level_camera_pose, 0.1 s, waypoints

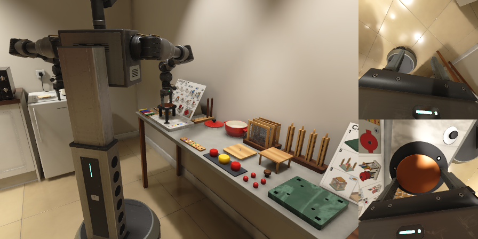R -96 451 1639, 2 100 0, -47 1 -88, 106. L -871 395 1608, 0 100 0, 51 0 86, 68. Base. Camera 587, 0 33 94, 100 0 0
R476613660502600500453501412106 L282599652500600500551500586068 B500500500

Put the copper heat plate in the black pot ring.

R476614660500600500453500412096 L283599652500600500552499586068
